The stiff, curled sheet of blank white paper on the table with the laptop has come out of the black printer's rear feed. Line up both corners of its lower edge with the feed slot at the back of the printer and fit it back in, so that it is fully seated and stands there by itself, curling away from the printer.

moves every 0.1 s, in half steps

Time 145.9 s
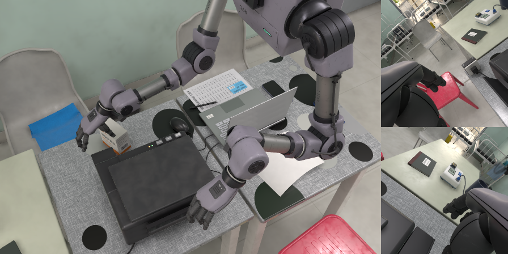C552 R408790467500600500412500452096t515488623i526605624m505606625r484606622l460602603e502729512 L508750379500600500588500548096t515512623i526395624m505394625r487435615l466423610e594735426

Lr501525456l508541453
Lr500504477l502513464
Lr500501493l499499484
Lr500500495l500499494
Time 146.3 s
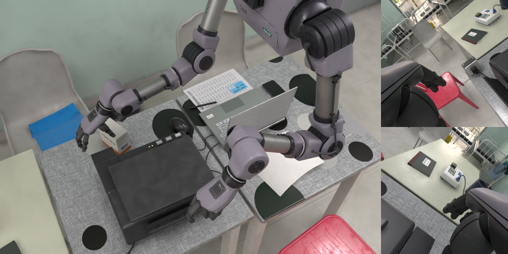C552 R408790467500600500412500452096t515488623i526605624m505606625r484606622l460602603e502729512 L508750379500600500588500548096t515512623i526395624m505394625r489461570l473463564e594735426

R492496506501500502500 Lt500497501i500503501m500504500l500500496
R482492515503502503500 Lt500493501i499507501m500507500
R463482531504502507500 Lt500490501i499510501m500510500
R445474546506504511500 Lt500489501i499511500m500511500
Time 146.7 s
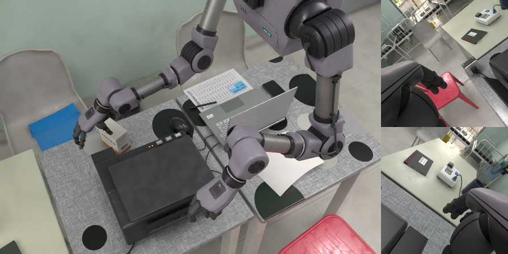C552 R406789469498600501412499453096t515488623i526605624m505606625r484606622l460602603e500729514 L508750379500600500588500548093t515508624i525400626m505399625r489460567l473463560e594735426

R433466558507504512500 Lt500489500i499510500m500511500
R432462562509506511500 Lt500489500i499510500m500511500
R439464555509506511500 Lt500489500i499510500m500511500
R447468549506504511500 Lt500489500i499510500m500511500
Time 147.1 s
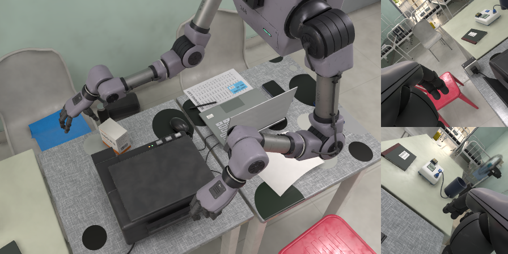C552 R390781483490599507410494456096t515488623i526605624m505606625r484606622l460602603e492728519 L508750379500600500588500548063t515493624i524415626m505414625r489460567l473463560e595735426

R461472538505502509500 Lt500489500i499511500m500512500
R473480527505502506500 Lt500490500i499510500m500510500
R486490514503502503500 Lt500492500i500505500m500505500
R494496505 Lt500498500i500504500m500503500
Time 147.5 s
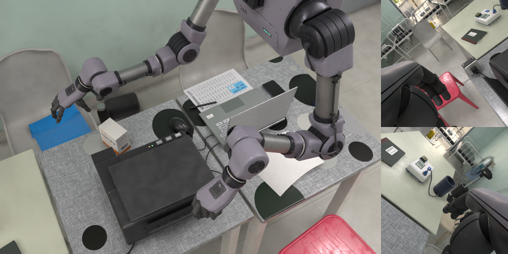C552 R384777489485598510410491457096t515488623i526605624m505606625r484606622l460602603e488727522 L508750379500600500588500548041t515482625i523426626m505426625r489460567l473463560e594735426

Lt500501500m500501500
Lt500496499i500504499m500504499r500500499l500500499
Lt500498500i500500499m500501500l500499500
B500498504
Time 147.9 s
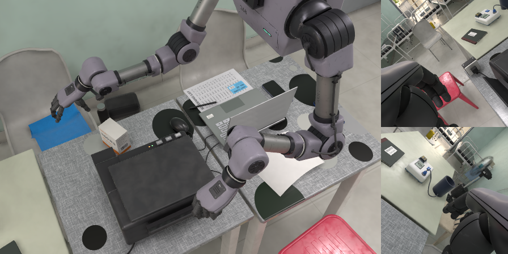C552 R384776489485598510410491457096t515488623i526605624m505606625r484606622l460602603e488727522 L508750379500600500588500548033t515478624i523430625m505429625r489460566l473463559e594735426

Li500498500 B500493514
B501487529
Ll500501500 B502480544
B503475556
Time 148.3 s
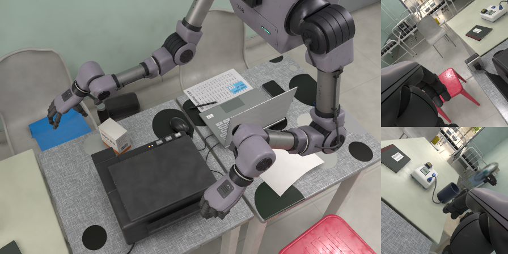C552 R382777479484598509414491451096t515488623i526605624m505606625r484606622l460602603e484727520 L515750380500600500584500555035t515478625i523428625m505428625r489460566l473462560e597735433

B503470565
B504467572
B504466575
B504465577
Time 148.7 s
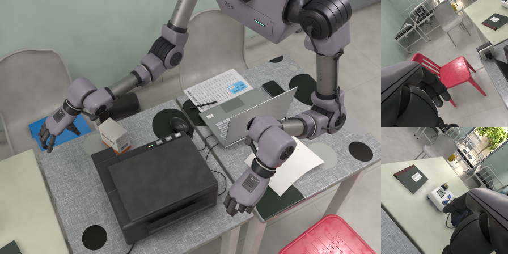C552 R381777458483598506423491436096t515488623i526605624m505606625r484606622l460602603e473727515 L529750383500600500573500568035t515478625i523428625m505428625r489460566l473463560e602734452

B504467572
B504470566
B503473558
B502478547
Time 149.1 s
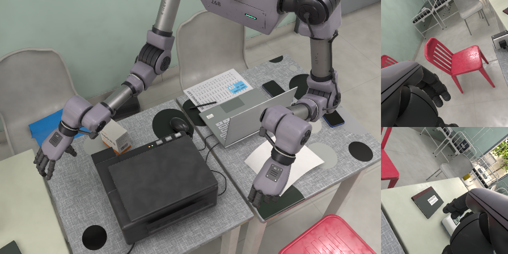C552 R385776430482598502440491421096t515488623i526605624m505606625r484606622l460602603e463727508 L547750390500600500556500583035t515478625i523428625m505428625r489460566l473463560e602734472

B501484535
B501492520
hold
hold
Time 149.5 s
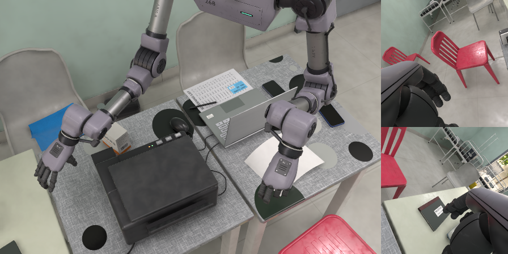C552 R388777422482598501445491417096t515488623i526605624m505606625r484606622l460602603e460727504 L552750393500600500550500587035t515478625i523428625m505428625r489460566l473463560e601735478

hold
hold
hold
L501512502504500499500
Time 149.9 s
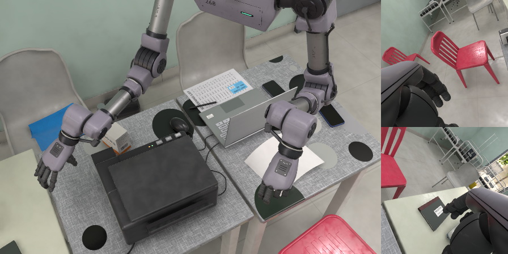C552 R388777422482598501445491417096t515488623i526605624m505606625r484606622l460602603e460727505 L552750393500600500550500587035t515478625i523428625m505428625r489460566l473463560e601735478

L504528505510500500500
L508544509516500500500
L511560514521498501500
L515576518528496500500
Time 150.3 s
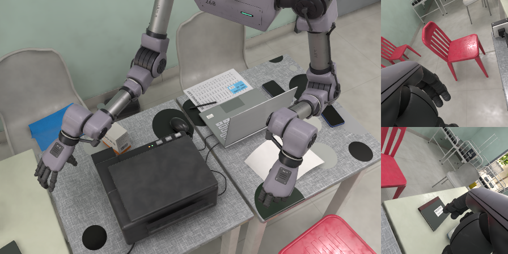C552 R388777422482598501445491417096t515488623i526605624m505606625r484606622l460602603e460727505 L553761396500599514549488586035t515478625i523428625m505428625r489460566l473463560e603734478

L520586525534494500500
L527588530536494499500
L532588533536492499500
L535582533534490500500
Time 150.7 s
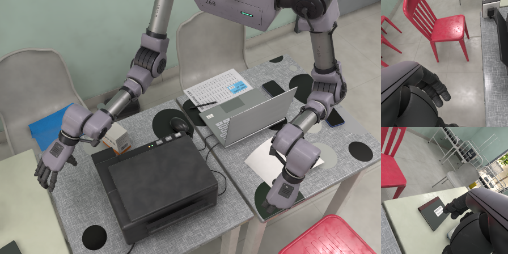C552 R388777422482598501445491417096t515488623i526605624m505606625r484606622l460602603e460727505 L558777402499594535546469583035t515478625i523428625m505428625r489460566l473463560e608732477

L539576535534488500500
L541570537533486499500
L543568537533484499500
L546564540533482499500
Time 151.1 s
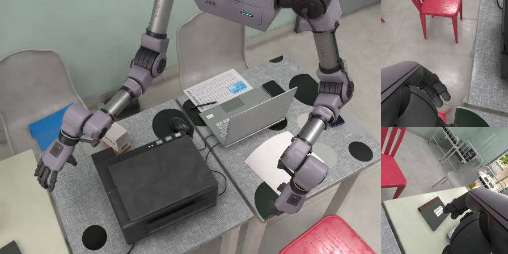C552 R388776422482598501445491417096t515488623i526605624m505606625r484606622l460602603e460727505 L568794412494580560536446576035t515478625i523428625m505428625r489460566l473463560e612730476

L552560540532482497500
L550554539532482497500
L552554540532480497500
L553548539529478497500
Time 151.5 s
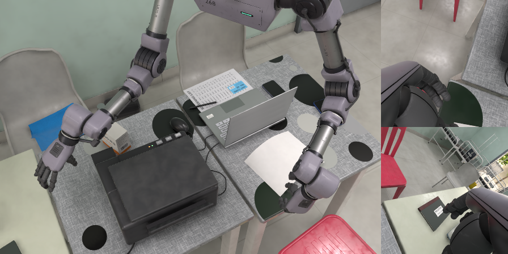C552 R388777422482598501445491417096t515488623i526605624m505606625r484606622l460602603e460727505 L577803420486566574527431567035t515478625i523428625m505428625r489460566l473463560e616728474

L553544539527478495500
L556540539527476495500
L555538538526474497500
L556534537525474495500
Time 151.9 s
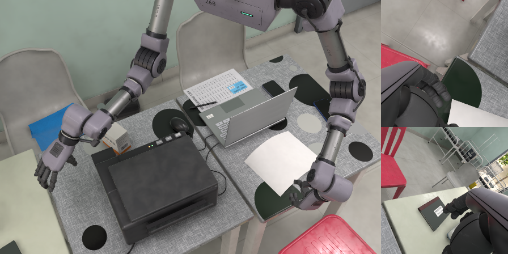C552 R388777422482598501445491417096t515488623i526605624m505606625r484606622l460602603e460727505 L589812430472549582513417554035t515478625i523428625m505428625r489460566l473463560e620726473

L556532537525474495500
L558530535523472494500
L555528532522472495500
L554528533521472493500
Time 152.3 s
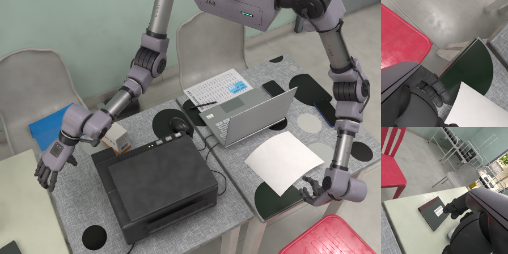C552 R388777422482598501445491417096t515488623i526605624m505606625r484606622l460602603e460727505 L599817436459537583501409542035t515478625i523428625m505428625r489460566l473463560e622725470

L552528535519472495500
L547526531516474494500
L540526529513476494500
L526526525512482495500
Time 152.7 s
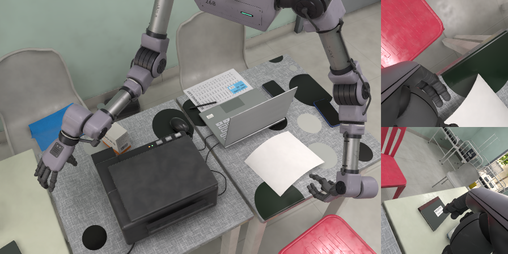C552 R388777422482598501445491417096t515488623i526605624m505606625r484606622l460602603e460727505 L609823444443529577490405528035t515478625i523428625m505428625r489460566l473463560e621724467

L516526526510486497500
L502522519506492498500
L499518514
L496510508
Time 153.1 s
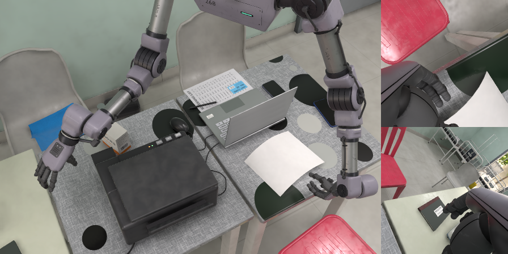C552 R388777422482598501445491417096t515488623i526605624m505606625r484606622l460602603e460727505 L609827447439526575488404524035t515478625i523428625m505428625r489460566l473463560e616726463

hold
hold
hold
L495508507
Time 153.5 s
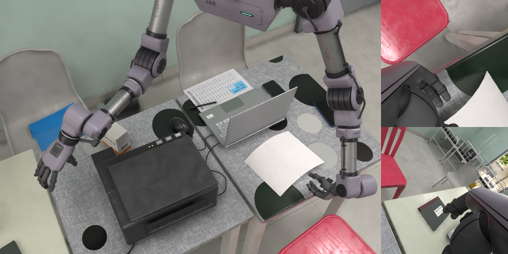C552 R388777422482598501445491417096t515488623i526605624m505606625r484606622l460602603e460727505 L609827447439526575488404524035t515478625i523428625m505428625r489460566l473463560e616726463

L489514512501500502500
L478518521
L473520527
L471518537
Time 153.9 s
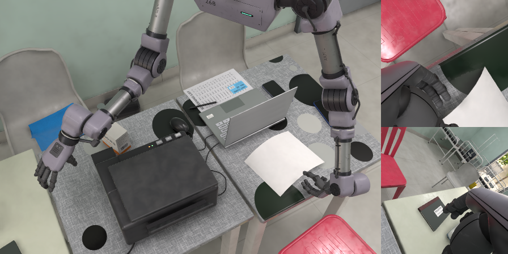C552 R388777422482598501445491417096t515488623i526605624m505606625r484606622l460602603e460727505 L605831452439525575489403523035t515478625i523428625m505428625r489460566l473463560e612728464

L472510536
L474506532
L480502527
L486500517500500500500
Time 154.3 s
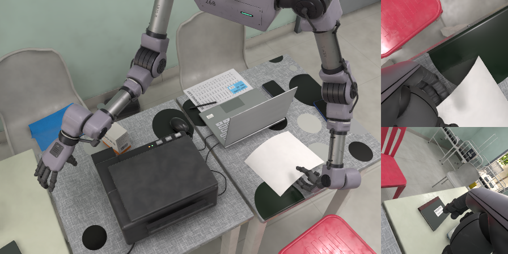C552 R388776422482598501445491417096t515488623i526605624m505606625r484606622l460602603e460727505 L600832458439526575488403523035t515478625i523428625m505428625r489460566l473463560e614729473

L490500513
L494500508
hold
L500500500
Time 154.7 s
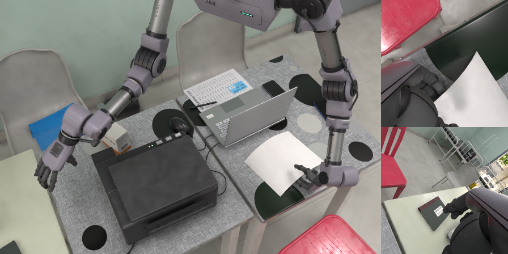C552 R388777422482598501445491417096t515488623i526605624m505606625r484606622l460602603e460727505 L599832460439526575488403523035t515478625i523428625m505428625r489460566l473463560e615729476

hold
Lt500498500m500502500
Lt500494500i500504500m500505500
hold
Lt500495500m500505500
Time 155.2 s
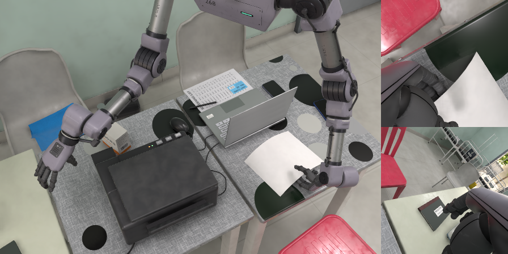C552 R388777422482598501445491417096t515488623i526605624m505606625r484606622l460602603e460727505 L599833460439525575488403523030t515475625i523429625m505431625r489460566l473463560e615729476

Lt500495500i500504500m500505500
Lt500495500m500505500
Li500504500m500505500
Lt500495500i500504500m500505500
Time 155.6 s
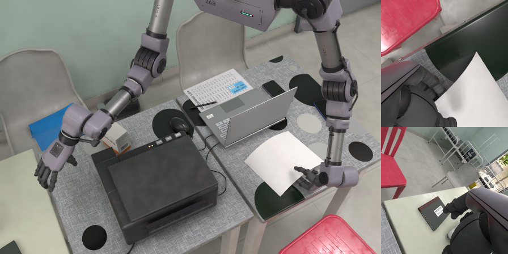C552 R388777422482598501445491417096t515488623i526605624m505606625r484606622l460602603e460727505 L599832460439525575488403523017t515469625i522434625m505438625r489460566l473463560e615729476

Lt500495500i500504500m500505500
Lt500495500i500504500m500505500
Lt500495500i500504500m500505500
Lt500495500i500504501m500505500
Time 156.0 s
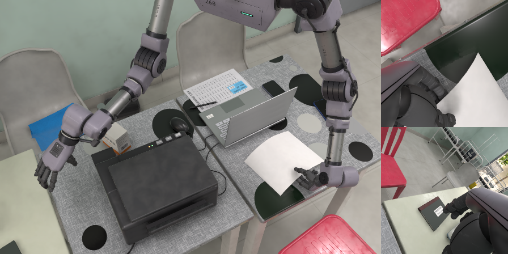C552 R388777422482598501445491417096t515488623i526605624m505606625r484606622l460602603e460727505 L599832460439526575488403523007t515463625i522439625m505444626r489460566l473463560e615729476

Lt500495500i500504501m500506500
Lt500495500i500505500
Lt500499499i499507499m500501499
L502492496t500497499i500503499m500503499
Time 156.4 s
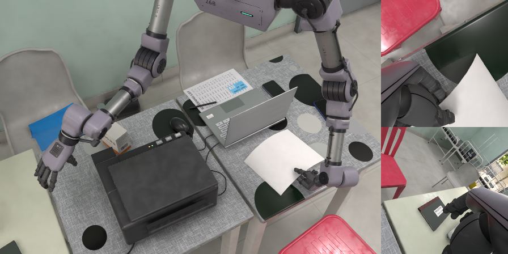C552 R388777422482598501445491417096t515488623i526605624m505606625r484606622l460602603e460727505 L599832460439525575488403523000t515460625i521444626m505447626r489460566l473463560e615729476

L505480493t501489496i500504498m500506497r500500499l500499499
L510462487t502481493i499507497m500510495r500500497l500500497
L515450480t503476490i499509496m500511494
L522434467t502478491r500500497l500500497
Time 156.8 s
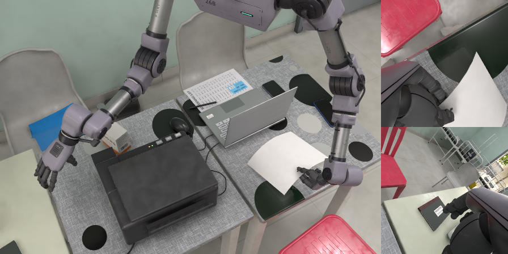C552 R388777422482598501445491417096t515488623i526605624m505606625r484606622l460602603e460727505 L600826457440526575488404524000t515458624i521445625m505448626r489460563l473463557e622726479

L524422457i499510496m500511494r500500497l500500498
L523418447l500500498
L518424441r500500497l500500498
L512436443
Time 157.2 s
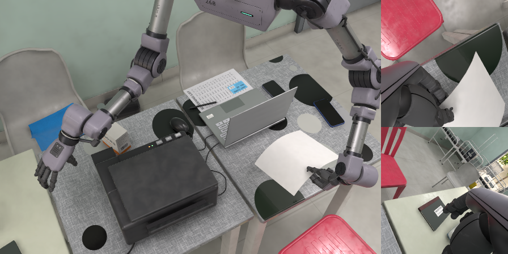C552 R388777422482598501445491417096t515488623i526605624m505606625r484606622l460602603e460727505 L605809447440526575488404524000t515458624i521445625m505448626r489460560l473463555e635716477

L506452454r500499497l500499498
L502468467
L499482477
L500490487r500499499l500499498
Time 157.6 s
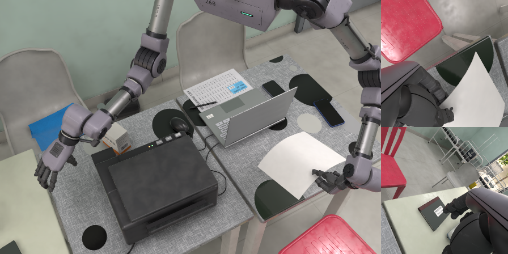C552 R388777422482598501445491417096t515488623i526605624m505606625r484606622l460602603e460727505 L606802439440526575488404524000t515458624i521445625m505448626r488459557l473462553e639712472

hold
hold
Lr500499499l500499499
Lt503479491l500501502
Lr500499499
